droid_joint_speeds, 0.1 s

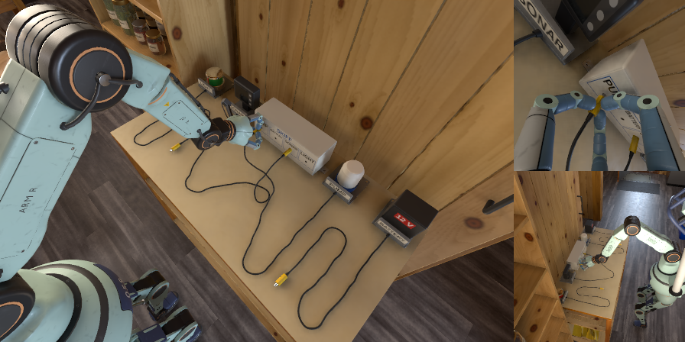R joints -10 43 107 19 -30 53, 650 88 887, 79 0 -61, 27 -90 35, 11, tips 0 -14 132, 10 6 133, -12 8 132. Torso joints 285. Base. Camera 242 -315 1553, 38 37 -85, 72 -70 1

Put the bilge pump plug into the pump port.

[-0.04, 0.23, 0.14, -0.24, -0.97, 0.25, 1.00, 0.000, 0.000, 0.000, -0.021, -0.020, -0.019, 0.001, 0.012, 0.007, 0.000, 0.000, 0.000, 0.00]
